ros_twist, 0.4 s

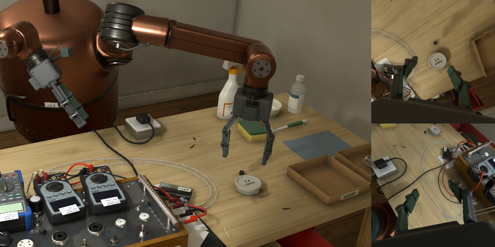R 468 267 944, 1 64 -77, 90 33 29, 92. L 423 722 902, -1 -1 -100, 0 100 -1, 94. Camera 1719 836 1659, -86 -19 -47, -25 97 7

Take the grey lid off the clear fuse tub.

right_twist: {linear: {x: -0.045, y: 0.224, z: -0.034}, angular: {x: 0.52, y: 0.28, z: -0.21}}
right_gripper: {position: 0.092}
left_twist: {linear: {x: 0.010, y: 0.027, z: -0.020}, angular: {x: 0.00, y: 0.00, z: 0.00}}
left_gripper: {position: 0.094}
